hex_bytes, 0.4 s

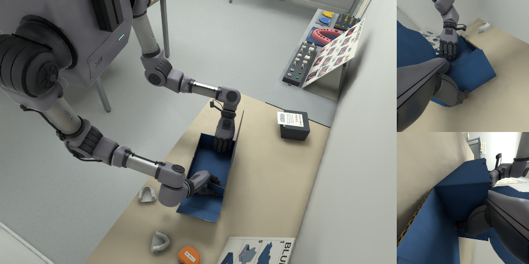R 79 924 434, 68 72 -12, 24 -7 97, 0, tips 13 40 123, 21 54 125, 5 52 126, -11 51 122, -29 53 109. L 115 926 646, -5 99 -15, 25 16 96, 7, tips 15 -39 122, 22 -61 125, 5 -62 125, -12 -64 121, -32 -64 110. Base. Camera 944, 2 79 61, 100 -3 0

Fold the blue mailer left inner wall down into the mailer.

800800800800800800FFF8008008008008008008008008008008008008008008008027FE7FD8517EC7F9FFF80C7D07C17FF7FF7F38007FF7F38028167FC7FA80A7F7800800800
